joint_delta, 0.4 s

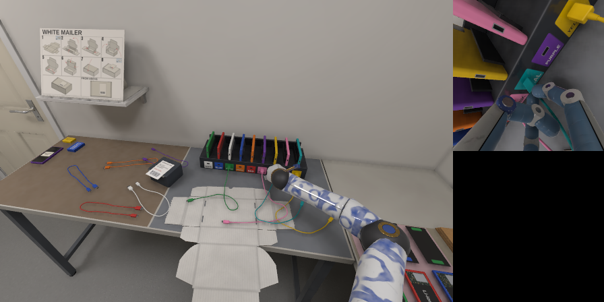R joints 36 88 80 87 41 -52 73, 784 59 53, 81 1 -58, -58 0 -81, 20, tips 0 27 100, 6 10 144, -8 12 144. Torso joints 530. Base. Camera 20 165 720, 79 13 -59, 17 -99 0

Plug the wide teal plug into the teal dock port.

R503504497502483503511484t500500502i497496499m503495499 B501500500
